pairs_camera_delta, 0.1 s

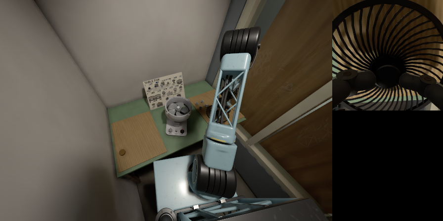R 490 15 1042, 5 60 80, 94 -30 17, 31, tips 0 -28 158, 30 101 174, 0 26 160, -30 99 175. Base. Camera 1699, 0 -62 -78

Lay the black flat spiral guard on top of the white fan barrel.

position x=-20 y=-39 z=-53 rotation rx=-0.5 ry=+0.3 rz=+0.4 grip=-15 thumb thumb_x=+0 thumb_y=+8 thumb_z=-3 index index_x=+0 index_y=-1 index_z=+1 middle middle_x=+0 middle_y=-13 middle_z=-5 ring ring_x=+0 ring_y=-4 ring_z=+2 | base forward=+0 left=+0 turn_left=+0.0
